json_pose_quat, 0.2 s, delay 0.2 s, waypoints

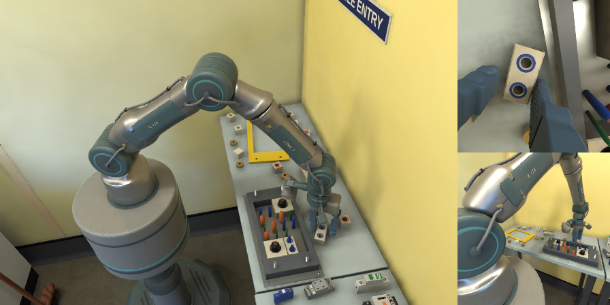R 498 -372 29, 0 0 -100, -67 74 0, 40. Base. Camera 40 -889 973, 27 69 -67, 89 -45 -11
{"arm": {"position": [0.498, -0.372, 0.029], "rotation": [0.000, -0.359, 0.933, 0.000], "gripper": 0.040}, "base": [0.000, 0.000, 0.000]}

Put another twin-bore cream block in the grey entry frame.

{"arm": {"position": [0.500, -0.373, 0.031], "rotation": [0.002, -0.361, 0.933, 0.001], "gripper": 0.001}, "base": [0.001, 0.001, -0.001]}
